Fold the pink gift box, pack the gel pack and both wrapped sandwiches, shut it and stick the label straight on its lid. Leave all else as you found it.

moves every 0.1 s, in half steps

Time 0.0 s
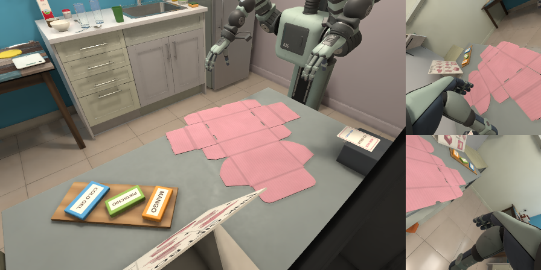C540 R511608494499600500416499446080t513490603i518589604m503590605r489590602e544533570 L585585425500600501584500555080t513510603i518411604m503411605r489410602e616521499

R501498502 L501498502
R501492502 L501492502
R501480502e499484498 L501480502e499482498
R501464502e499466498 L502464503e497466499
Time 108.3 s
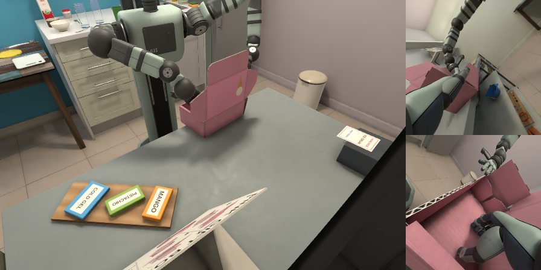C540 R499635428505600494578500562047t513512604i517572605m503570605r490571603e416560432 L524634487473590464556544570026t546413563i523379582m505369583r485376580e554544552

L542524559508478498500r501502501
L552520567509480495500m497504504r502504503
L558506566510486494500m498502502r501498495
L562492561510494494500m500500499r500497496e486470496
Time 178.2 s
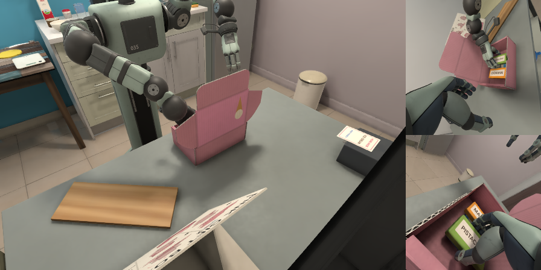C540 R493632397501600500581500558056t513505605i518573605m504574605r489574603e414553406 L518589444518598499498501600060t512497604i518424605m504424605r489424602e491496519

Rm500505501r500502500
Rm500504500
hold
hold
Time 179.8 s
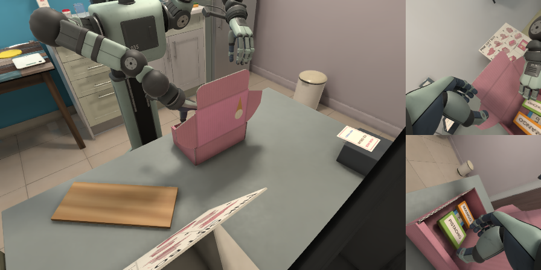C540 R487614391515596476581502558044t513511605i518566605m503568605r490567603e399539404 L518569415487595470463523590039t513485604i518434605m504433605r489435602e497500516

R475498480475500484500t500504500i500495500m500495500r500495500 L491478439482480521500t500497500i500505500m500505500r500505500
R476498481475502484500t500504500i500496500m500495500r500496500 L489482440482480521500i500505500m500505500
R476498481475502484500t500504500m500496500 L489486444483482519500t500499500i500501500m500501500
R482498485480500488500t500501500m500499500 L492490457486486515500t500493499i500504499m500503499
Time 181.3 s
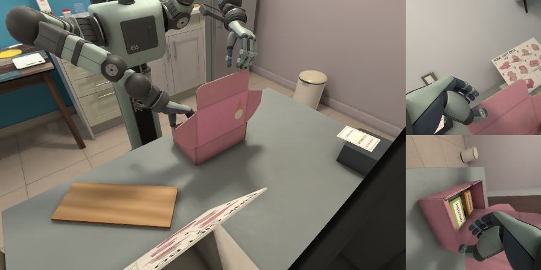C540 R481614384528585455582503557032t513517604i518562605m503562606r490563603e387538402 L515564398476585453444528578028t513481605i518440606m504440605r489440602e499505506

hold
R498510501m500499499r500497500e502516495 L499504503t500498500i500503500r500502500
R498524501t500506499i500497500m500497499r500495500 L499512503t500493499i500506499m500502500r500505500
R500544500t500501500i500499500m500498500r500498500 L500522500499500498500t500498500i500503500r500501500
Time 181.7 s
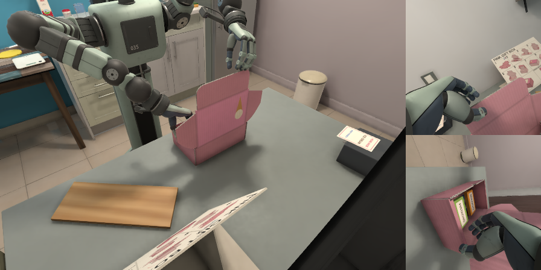C540 R481618384528585455582503557028t513519604i518561605m504560605r490559603e387540401 L515566398476585452444528578022t513478604i518444605m504441605r489443602e500506506

R499558498t500504500i500496500m500495500r500496500 L502528499498500497500t500496500i500504500m500505500r500503500
R499560498t500503500i500496500r500496500 L500528500496500497500t500497500m500505500r500504500
R498554501i500496500m500495500r500494500 L498524501496500497500t500496500i500504500m500505500r500505500
R498538501t500504500i500496500m500495500r500495500 L498514501494498497500t500496500i500501500m500505500r500505500
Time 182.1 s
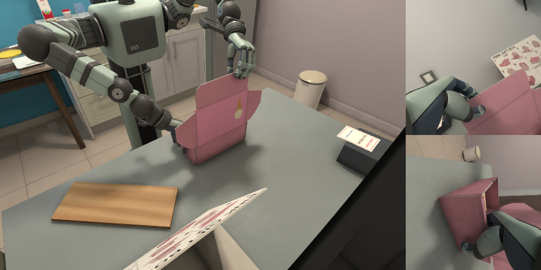C540 R481631383528585455582503557021t513522604i518556605m504555605r490555603e390547399 L516572397478584450444531577015t513474604i518447606m504446605r489447602e501508504

R497526502i500496500m500495500r500495500 L497506504493500495500t500494498i500506498m500502499r500505500
R499516503t500503500i500496500m500495500r500495500 L496500505493500495500t501485495i500511496m500504498r500504500
R499512503t500503500i500495500m500495500r500495499 L497498504493500495500t501483494i499512496m500504498r500506500
R499512503t500504500i500495500m500495500r500494499 L499500503493500495500t502481492i499512496m500506498r500504500
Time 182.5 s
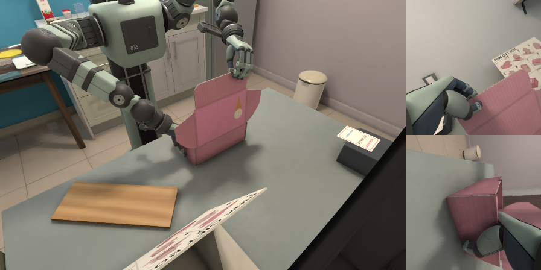C540 R481634383528585455582503557012t513526604i518551605m504549605r490549602e391550399 L515572397481582445446538575000t513465602i517453604m504451604r489452602e501508503

R498516501i500495500m500495500r500494500 L500500504492500493500t503481490i499514494m500506498
R498520501t500499500i500495500m500495500 L498500505488500491500i500516493
R497522502i500495500m500495500r500499500 L497502506481500487500t502482491i500517492m500504498r500502500
R496524500i500495500m500496500r500501500 L492504511473500481500i498518492m500504498
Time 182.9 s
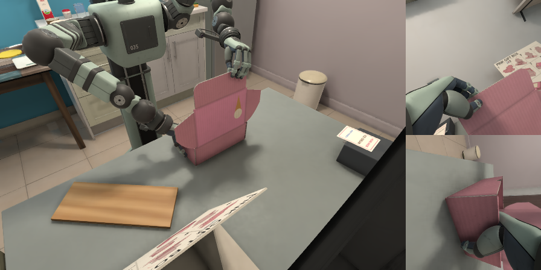C540 R482634383528585456582502557008t512524605i518546606m504544606r489545602e392550399 L515573399488576436449551570000t515463601i519453605m504454603r489455602e502508503

Rt500506499i500497499m500499499r500498499 L486506517465502474500m500504499r500502500
Rt502518495i499493496m500496497 L483508519460502470500i499519492r500502500
Rt503528489i499488493m500493495r501496498 L484510516458502471500
Rt504530487i499487493r501496498 L488510511465500474500
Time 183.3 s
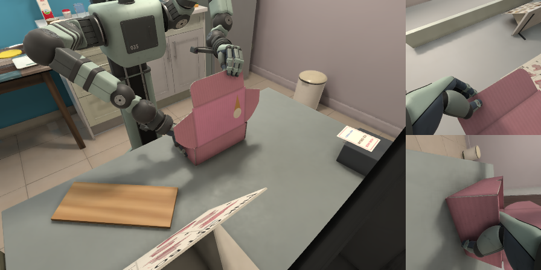C540 R481634383528585456582503557004t512526604i518543604m503543605r490544602e392551399 L512574402502555417464578551000t515463602i518452606m503454604r489456602e505513499

R496522500497498499500t504530487i499487494m501492496 L492510509472500479500
Rr500497499 L491510505474502482500
L486516503479502487500t499482491i498521490e521580447
L482524508485502490500e595608506
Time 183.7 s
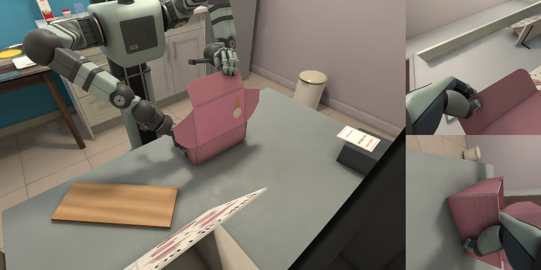C540 R481634383528585456582503557004t512527605i519543604m503543605r489544602e393551399 L510575405508540409472589537000t514462601i518451606m503453604r489456603e505525487

L491524512488502491500m500505498r501504498e623622548
L495526512e585596541
L490530510502500499500t500485492m501506497r501506497e543562524
L489538509508500502500e526542518
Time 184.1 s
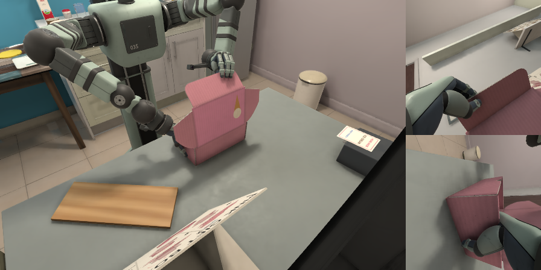C540 R481634383528585456582503557004t512527605i519543604m504543605r489544602e392551399 L508579408509537408474590534000t514462601i517453605m504453604r489454603e524543495

L492544507510502506500t500490495i499514494m500504498r501505498e520534516
L497542502511502508500t501496499i500502500m500501500r501502499e519526517
L497534502514500508500t501497499i500496501m499499501r501501500e515514519
L495526503517498509500t502496498i501494501m500499500r500502499e510494517
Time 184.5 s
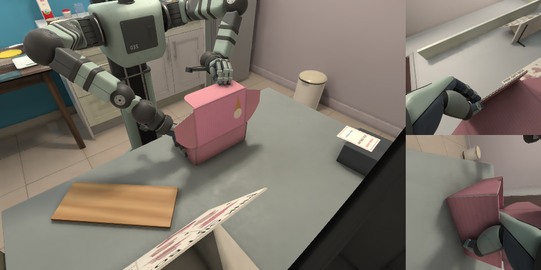C540 R481634383528585456582503557004t512527605i519543604m504543605r489543602e393551399 L507585410508545411470586541003t512469604i517454605m503451605r490449604e528548499

L495522503518500511500t502494498i500497501r500504499
L495520503519500513500i500498500
L494520501521500513500t503495497i500497500m500501499r500505498
L494522501525498516500t503499498i500493500m499497499r500502497
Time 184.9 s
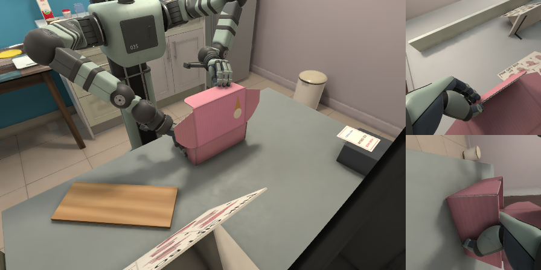C540 R481634383528585456582503557004t512527605i519543604m504543605r489543602e393551399 L506587411506556417463578550011t511472604i517450605m503446606r489443605e528542504

L494526501526498518500t504496497i500497500m500501498r500505498
L496526500526500518500t504499498i500495500m500499498r500503498
L497522499528500517500t502500500r501506497
L498516501530498517500t499509502i501494500m500494501r501500497
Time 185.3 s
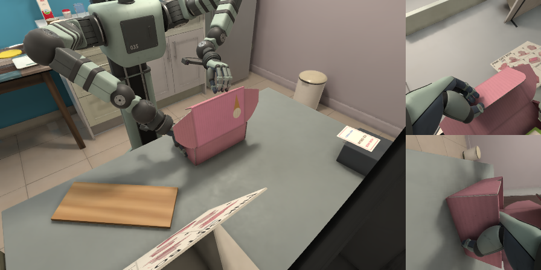C540 R481634383528585456582503557004t512527605i519543604m504543605r489543602e393551399 L504591411500571429455563563015t515472602i517444605m503445604r490443602e529536510

L502512499529496518500t498511502i501494500m500493501r501499496
L504512500524496514500t498509501r500496498
L503510501519498510500t499504501i500499500m500499501r500499499
L503502501513500507500t499504501i500497500m500497501r499496500
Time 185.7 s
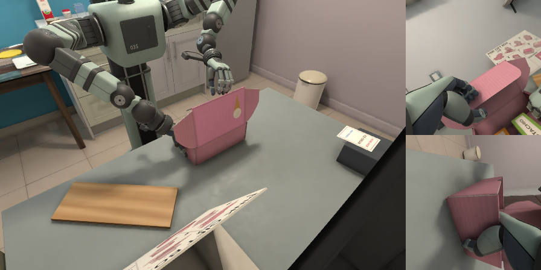C540 R481634383528585456582503557004t512527605i519543604m504543605r489543602e393551399 L504593412494581441448548571029t513481604i518440605m503439605r490440600e527532511

L503494501507500508500i500498500r499497501
L499480503504502511500t500505500i500495500m500495500r499495502
L498466505506504515500t500501500i500499500m500498500r500500501
L501458502507504517500t500504500i500497500m500497500r500497501
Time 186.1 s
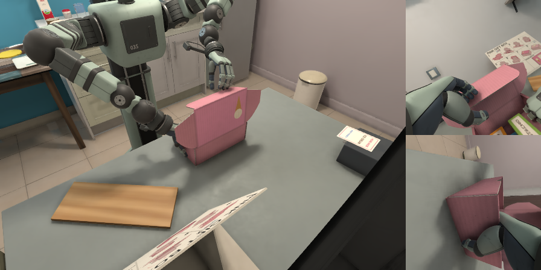C540 R481634383528585456582503557004t512527605i519543604m504543605r489543602e392551399 L504587413485582445446540574037t512485605i518436605m503435605r489437601e526529514

L504454495509504516500t500501500i500499500m500499500r500498501
L509452488511502512500t500504500i500497500m500497500r500494502
L510456485509500508500r500494501
L507466487508500507500i500498500r500497500
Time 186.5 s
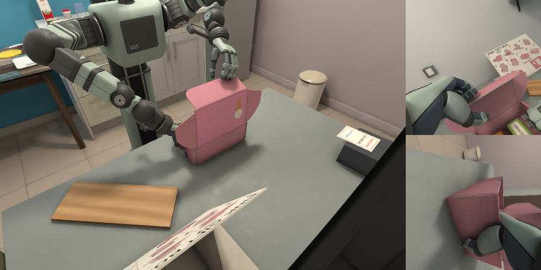C540 R481634383528585456582503557004t512527605i519543604m504543605r489543602e392551399 L506578411478584451444530577043t512488605i518433605m503433605r489431603e524523517

L505478493
L503490496501500502500r500501500
Lr500501500
hold
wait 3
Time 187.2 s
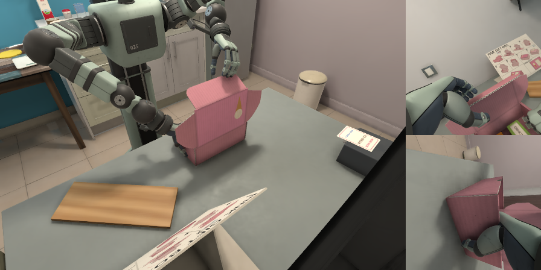C540 R481634383528585456582503557004t512527605i519543604m504543605r489543602e392550399 L506576410476585452443528577044t512489605i518433605m503432605r490432602e523522517

L503502496
hold
R496522500
hold
hold
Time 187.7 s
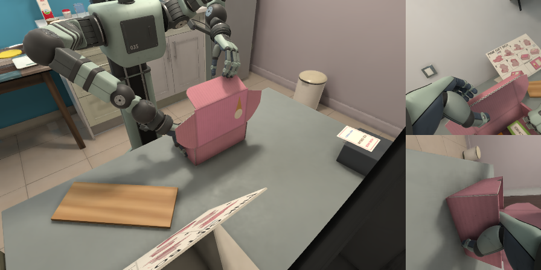C540 R481634383528585456582503557004t512527605i519543604m504543605r489543602e392550399 L506576410476585452443528577044t512489605i518433605m503432605r490432602e523522516

R496520500t502520493i498491496m500495497 L503494514e506504515
Rt500505499i500498499m500499499r500499500 L506484531502502499500i500499500e510502534
R496516500t500499500i500501500m500501500r500501500 L510478542501510493500
R496514500i501500500 L515482547499518487500t500501500m500499500r500499500
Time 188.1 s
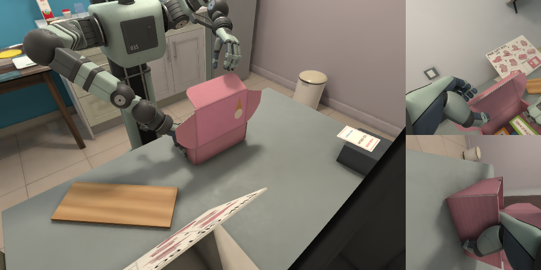C540 R482634383528585456582503557007t512524605i518544605m503544605r489544602e392550399 L508572417477586453448530580044t512489605i518432605m503432605r490432602e525522523

R496512500 L519492538499528478500
R496510500i500500499r500501500 L521500525499538470500i500499500
R496508500t500498500i500503500m500503500r500503500 L519506517500542468500
R496504500t500499500i500503500m500502500r500502500 L520508514499542466500
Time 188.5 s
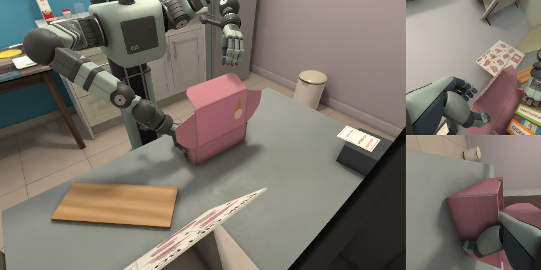C540 R482634383528585456582503557010t512523605i519545604m503546605r489546602e392550399 L513573423485590459481538590046t512490605i518431605m503431605r489431602e529526533

R497502502t500496499i500507500m500506500r500506500 L519508513501542465500
R497498502t500495499i500510500m500511500r500510500 L519508513503542464500t500501500i500499500m500499500r500499500
R497482502t500495500i499511501m500511500 L518506511503542464500
R497464502t500498500m500508500r500509500e489486501 L519508510501542465500r500499500
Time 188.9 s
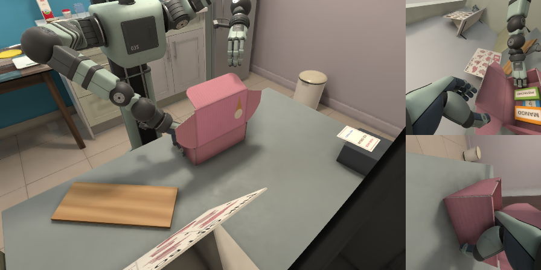C540 R481631383528585455582503557025t512518604i518556605m503556605r489555602e391549399 L518575425497593463521537591047t512490605i518431605m503431605r489430602e529527535

R498444501t500501500r500505500 L518508508502542467500t500501500m500499500
R498430501 L518510508501542465500t500501500i500499500r500499500
R494428497499494498500t500499500i500503500m500503500r500503500 L519512505499542466500
R490436494499486498500t500499500i500502500m500502500r500501500 L521514504500542468500t500502500i500499500m500499500r500499500
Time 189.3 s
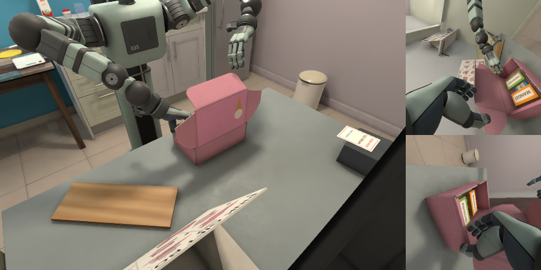C540 R481617383530584456580503560028t512519604i518559605m503559605r489560602e387541401 L523578426509592462557526578048t512491605i518430605m503430605r489429602e529526533

R486444483499478498500t500496500i500505500m500505500r500504500 L522516502500544468500
R480454472498468497500t500499500i500501500m500501500r500501500 L521516500497544470500i500499500m500498500r500499500
R480460468497462495500t500496500i500504500m500504500r500505500 L523520496495546471500r500499500
R480464468497462495500t500498500i500501500m500501500r500502500 L525522495492546474500t501502500i500498500m500498500r500498500
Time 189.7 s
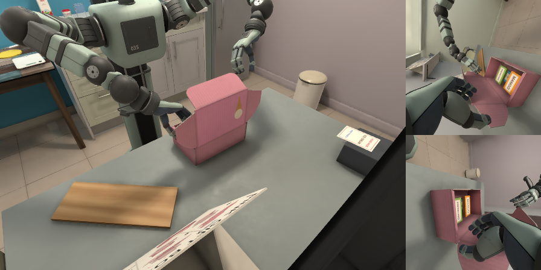C540 R477607377543583464563502578034t512516604i518563606m503563605r489563602e383538402 L529582425515588456584512552051t512493605i518429605m503428605r489428602e528526527

R481466467495464496500t501495500i500505500m500505500r500505500 L527526491491548480500
R483466470495464496500t501499500i500501500m500501500r500501500 L530528488490550483500i500498500r500498500
R487466473497464495500t500496500i500504500m500504500r500504500 L531528482488550486500m500499500
R487468473497466495500t500499500i500501500m500501500r500501500 L531528478487550489500t500501500m500499500
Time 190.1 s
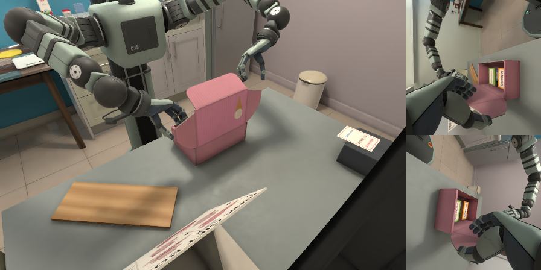C540 R474599371554580475539503592040t513513604i518566606m503566605r489567602e386538402 L535588421506582444599504516054t513494605i518427605m503427605r489426602e528531516

R490468474496468497500t500495500i500504500m500504500r500504500 L529526479489550488500i499499500r500499500
R493468479496470497500t500493500i500507500m500507500r500506500 L526522481489546485500
R494476485496476497500t500493500r500507500 L520516486492534486500
R495482491496484497500 L511508491494522490500
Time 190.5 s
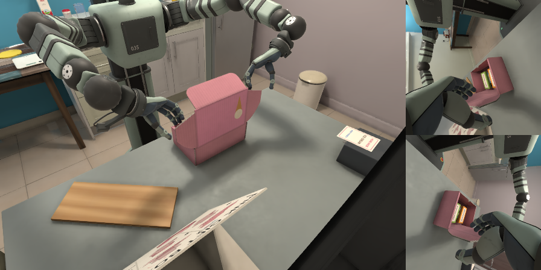C540 R474593366560578484519505598053t512507604i518572606m503573605r489573602e392541402 L541592417496578438599494485055t513495605i517426605m503427605r489426602e527543502

R497490499499492498500 L503500498496512493500
hold
hold
hold
R498500501
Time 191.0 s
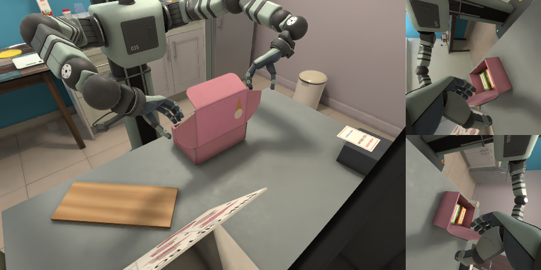C540 R473592366561578485517505598055t512505604i518573606m503573605r489574602e393542401 L541592416495578437598492482055t513495605i517426605m503427605r489426602e527545500

hold
L496498505
hold
hold
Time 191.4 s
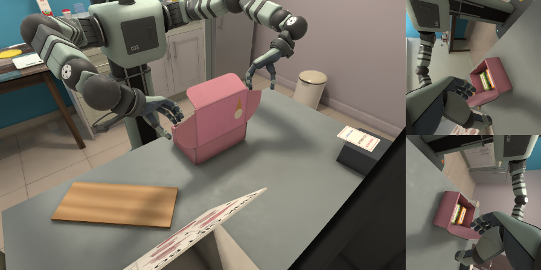C540 R473593366561578485517505598055t512505604i518573606m503573605r489574602e394542401 L541592416495578437598492482055t513495605i517426605m503427605r489426602e527545500

L497498504
hold
hold
R508504509 L489506497501498502500
R517512518500502500500t500501500i500499500m500498500r500498500 L480512488500496504500i500501500m500502500r500502500
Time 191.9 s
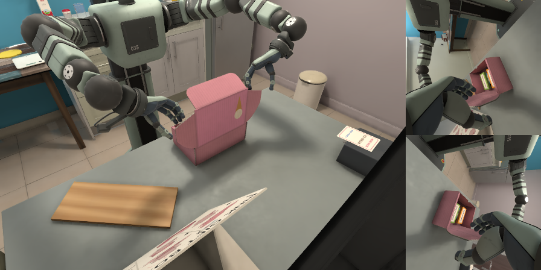C540 R475593367561578485518505598055t512505604i518573606m503573605r489574602e394542401 L540593416495578438598493483055t513495605i517426605m503427605r489426602e527545500

R528518525502504499500 L470520483501496506500t500499500m500501500
R532520528502504499500t500503500 L467524482501494506500t500492500i500505500m500503500r500505500
R524516523504506500500t500504500i500496500m500497500r500496500 L473518485501492506500t500498500i500502500r500502500
R515510514506508499500t500507500i500497500m500498500r500494500 L482510492499492507500t500497500i500504500m500505500r500504500
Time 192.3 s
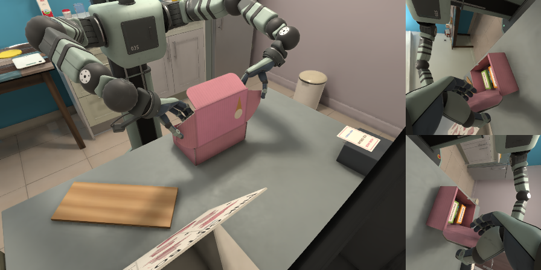C540 R481597371560578485522502598050t513508604i518571606m503571605r489571602e396543402 L534598411494578438599498488048t513491605i517430605m503429605r489430602e526546498

R506504510506510499500t500501500i500499500m500499500r500499500 L488502500499492507500i500501500m500501500r500504500
R500500509507512496500i500498500m500497500r500498500 L491500505499488507500t500492499i500505500m500502500r500505500
R496498514509518492500i500495500m500495500r500497500 L491500508497480511500t501482497i500509499m500504499
R492500518512526489500r500495500 L486502512493474516500t501480497i500511499
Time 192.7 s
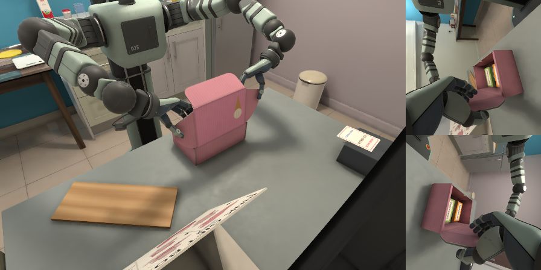C540 R481598373562577483533494594046t512508604i518567606m503567605r489568602e391544401 L532598412496577436600506500034t513482604i517437605m503433605r489434602e528545502

R490500524514534483500i500495500m500495500r500495500e431518488 L480502518488466520500t502477494i500512498m500506499e530502566
R488500527516540480500t501509500m500499500r500499500 L477500520485458522500t501486496i500507499e533508580
R488502532515544478500t502522497i499491498m500496499r500497500 L473502522484456520500t501489497i500504499r500504499
R490506535512546477500t503532493i499485497m500494498r500496499 L470506519483456519500t501491497i500502499r500504499
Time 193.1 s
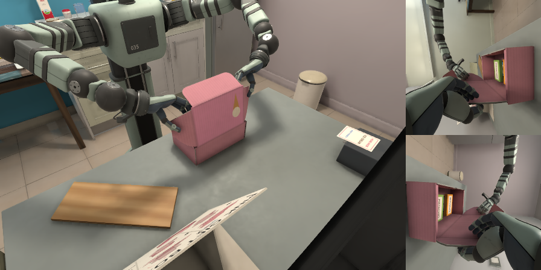C540 R479599378566570471558478578029t512519603i517560605m503563605r489565602e374547399 L528599416506569428593523529016t513470601i517445604m503438604r490434602e535546519

R494508533505540481500t503527492i499487496m500494498r500495499 L469508515484460512500
R497508531501534486500t503520493i500488497m500491498 L470510512487466505500t502483493i500511497m501511498r500504500
R503508530495528491500t502514495i500492498m500491499r500497500 L474512510492472498500i500511497r500504500
R504510528491524496500t501511496i500493499r500497500 L477512508495478491500t502487494m500510498r500504500
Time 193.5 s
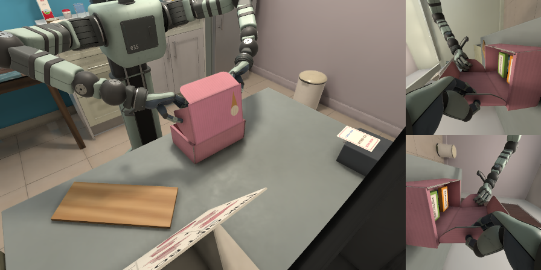C540 R478601384562563454574472562001t514536599i517548602m503553603r489560601e365551400 L523601418523563426583528549001t513462599i517452602m504445603r490437602e537548529

R503510526488518500500t501513495i500491498m500493499r500497500 L479512507497482490500t503488495i500508498m500507499r500504499
R504510523489514504500t502514494i500490497m500493499r500497500 L478512506500484488500t503487494i500509498r500504499
R506508519489510509500t502515493i500489496r500497500 L480510502504488486500t503486494i500510497m500507499r500503500
R508506518488506511500t502516492i499488495m501494499r500497500 L482508501506494485500t503485493i499511496
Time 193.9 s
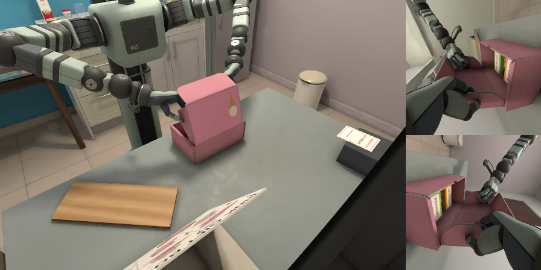C540 R479603387555561443581480555000t514537600i518547603m503549603r489557601e367550399 L519603418536561429579520558000t513462600i518452603m503448604r490441601e537546528

R508508518486504512500t502517492i499487495r500497500 L482508501507496484500t503484492i499512495m500507498r500502500
R507506517486504512500t502518491r500497500 L484506500508496486500t503483491r500503500
R509504516493506508500i501485494m500496499e527494499 L483504498507494492500i499513495m500505499
R512502514499508503500t502519490i501484493r500497500 L485502497503490498500t503482491i499514494r500503500
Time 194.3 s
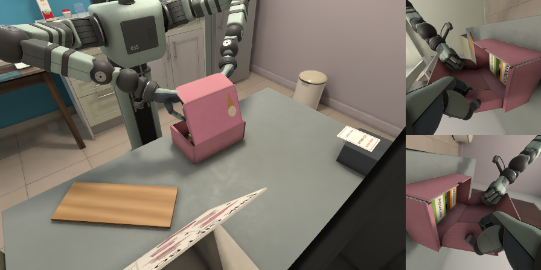C540 R481604389548560436585489552000t516537601i519547604m504546603r489553601e371548399 L516604418544561434578511562000t513462600i517452604m503450604r490444601e535543524

R511502512504510500500t501519490i499483492 L488500495498490505500r500503500
R510502510507508496500t500520489m500498500r500497499 L492498493496492509500t503481490i501516493m501504499
R508502509505504497500 L495498496497494506500r500503500
R505502509
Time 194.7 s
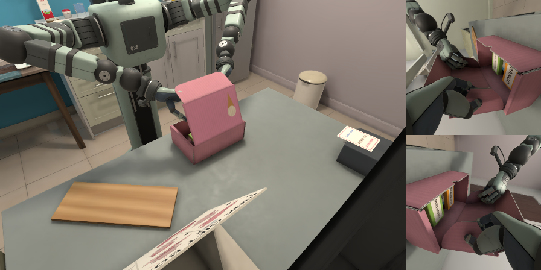C540 R481604390545561435587485546000t516536601i520546604m504545603r489551601e373548399 L515604417546561436573515566000t516462601i523453604m504452604r490447601e535543523

hold
L497502502t499480489m500502500r500503499
hold
Rt500521488m500500501
Lt499478488i492515493
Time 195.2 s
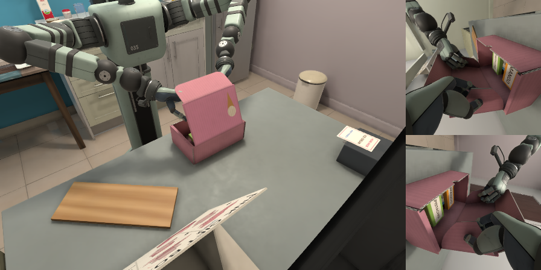C540 R481604390545561435587485546000t516536601i520546604m504545604r489550601e373548399 L515604417546561436573516567000t517463602i524454604m504452605r490451601e535544523

R503500505499496503500 L498500501502504499500
R501498502497496502500t499520489m500495496 L501498502502506495500
R497498499492494502500 L504498503500506491500
R493500499488492502500 L503500505496506489500i492516491m500501499r500501500
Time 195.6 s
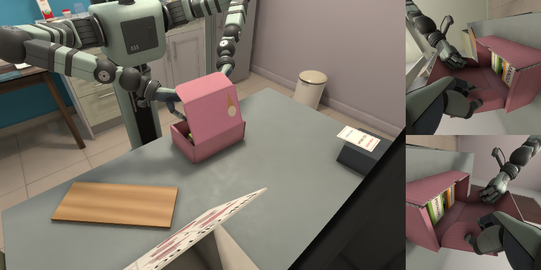C540 R481604390546559434587487548000t516536601i520546604m503545603r489550601e372548399 L516603417546559434575513565000t516463602i524454604m504452605r490451601e535543524

R489506504483494498500m500497498 L499506510491506484500
R486512508478494494500 L493514513486506480500
R486520512476492495500 L493518516486506480500t501478487i496516492
R487522514477492497500 L494518517490506483500t501481489i498514493m500502499
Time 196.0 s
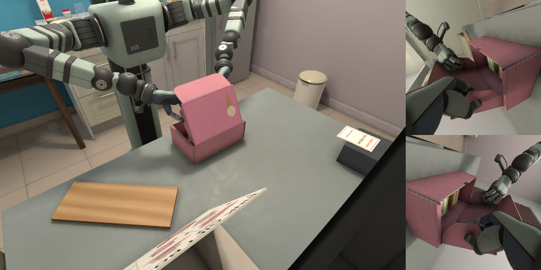C540 R478606390551548428584492554000t516537601i520546604m503546604r489550601e370552399 L516606420551547428579508561000t514462601i520453604m504451605r489450601e536548525

R490520510483494498500 L494516515492506486500t502478487i497516492
R493514508487496498500 L494510510495504491500i495516492e505522504
L496504505500502496500
Lt501481489i497514493r501501500
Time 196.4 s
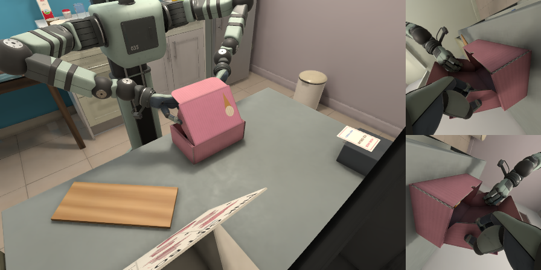C540 R477608392554540426582495557000t516536601i520546604m503546604r489550601e369556398 L515608421552540425581504558000t514462601i519453604m504451605r489450601e537551527

R499502503 L498498501t500486493i497512495m500500501r500500501
Rt500521489i496483491m501496499 Li499511495
Li502510496
Lm500501499r500501500
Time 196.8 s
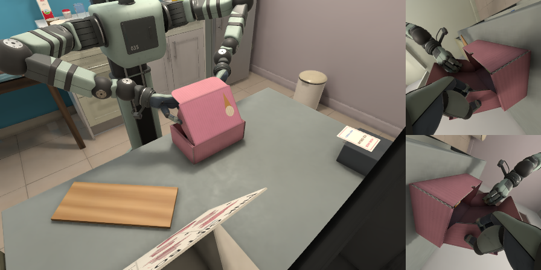C540 R477608392554540426582495557000t515536601i519546604m503546604r489550601e369556398 L515608421552541425581504558000t513462601i518452605m504450606r489450602e537551526

Lt502484493i499513495m500503499r500502499
L498496501
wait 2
Lt501488494i500510496m500501499r500501500
Lt500496498i500503499m500501500r500501500
Rt501521488m500497499 Lt500501500i500499500m500499500r500499500
